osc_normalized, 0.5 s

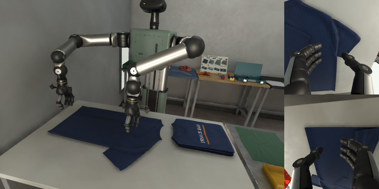R 543 -397 139, 5 3 -100, -97 -24 -5, 46, tips 0 -32 144, 23 31 146, 0 31 146, -23 31 146. L 547 96 145, 6 0 -100, 99 10 6, 55, tips 0 37 145, 23 -35 147, 0 -36 147, -23 -35 146. Base. Camera 1158 408 645, -84 -36 -41, -41 91 6

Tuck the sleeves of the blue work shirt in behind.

[0.441, 0.057, 0.043, -0.013, 0.057, 0.000, 0.26, 0.000, 0.000, 0.000, 0.000, 0.000, 0.000, 0.000, 0.000, 0.000, 0.000, 0.000, 0.000, 0.460, 0.070, 0.034, -0.019, 0.057, 0.113, 0.14, 0.000, 0.000, 0.000, 0.000, 0.000, 0.000, 0.000, 0.000, 0.000, 0.000, 0.000, 0.000, 0.000, 0.000, 0.000]
